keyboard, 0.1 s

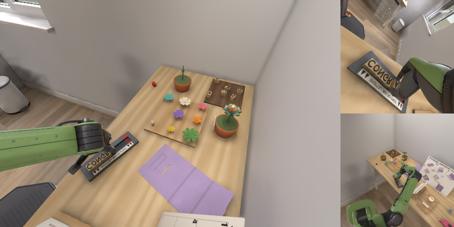R -225 527 309, 31 94 16, -72 12 68, 11, tips 15 28 124, 15 65 125, 6 44 65, -10 42 57. Base. Camera 565, 0 74 67, 100 1 0

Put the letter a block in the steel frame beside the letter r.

> f1 x11
